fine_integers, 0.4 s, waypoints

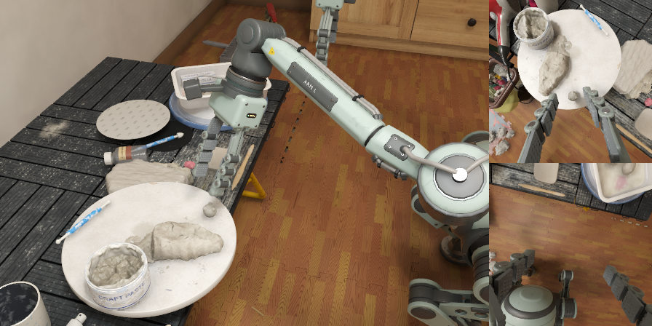R 573 -114 533, 0 0 -100, 0 -100 0, 116. L 706 246 460, 27 30 -91, 75 -66 0, 48. Camera 475 809 972, 23 -75 -63, -96 -28 -1
57296,-11352,53255,-31414,3,-11,11600,70584,24608,46018,-26627,-11959,-5712,4769

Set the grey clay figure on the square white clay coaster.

57307,-11340,53222,-31416,1,-3,11600,70804,24651,41299,-26428,-12289,-5670,4172
